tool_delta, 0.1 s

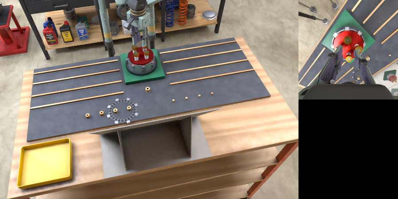R -62 749 913, 0 100 0, 79 0 -61, 31. Base. Camera 926, -2 79 61, 100 3 0

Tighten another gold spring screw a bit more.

R506500500500500444500 B500500500
